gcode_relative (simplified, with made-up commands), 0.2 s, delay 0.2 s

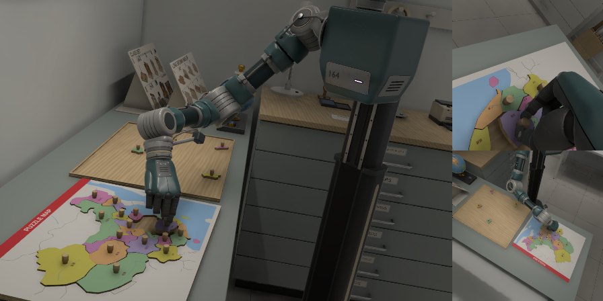R 545 -78 50, -3 -1 -100, 33 94 -2, 1, tips 15 35 124, 16 58 126, 7 44 65, -10 42 58, -22 42 52. Base. Camera 1080 677 564, -63 -70 -33, -76 63 14

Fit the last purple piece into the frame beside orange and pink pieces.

G91 G1 X0.2 Y0.4 Z-4.5 A0.2 B-0.4 C0.0 S0.0
